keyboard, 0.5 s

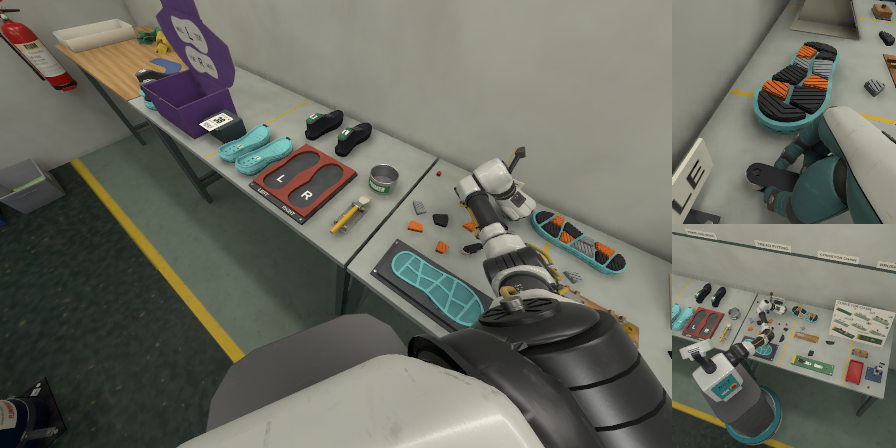R 597 580 470, 39 85 36, 70 -3 -71, 9, tips 15 28 124, 16 60 126, 7 44 66, -9 40 58, -21 40 53. Base. Camera 601, 1 82 57, 100 -1 0

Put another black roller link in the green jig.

> a11 r36 w4 q3 x9 middle 0 1 -1 ring -1 1 0 little 0 1 -1
